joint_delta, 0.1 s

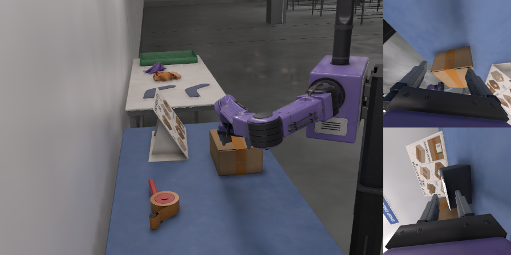R joints 162 111 -24 103 56 -27 102, 498 -325 78, 87 46 -17, -15 -8 -99, 40. L joints 81 73 91 128 -59 -72 -20, 396 153 198, 0 -50 -87, 100 1 0, 94. Torso joints 773. Base. Camera -108 1552 822, 42 -84 -35, -90 -44 -4

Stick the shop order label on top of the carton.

R502504502499492507502500 L500499500499500500499500 B500500500
